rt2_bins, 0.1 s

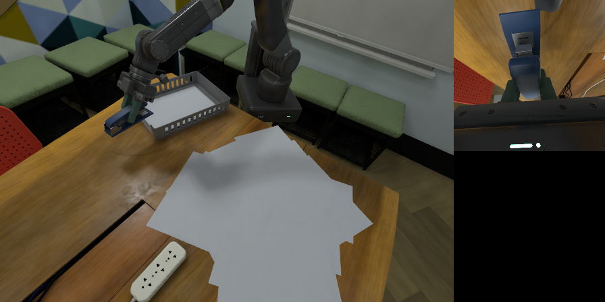R 353 -589 891, 41 -41 -82, 71 71 0, 27. Camera 930 -411 1370, -64 17 -74, 15 98 10

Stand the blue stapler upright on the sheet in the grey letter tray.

0 113 139 128 128 128 128 254
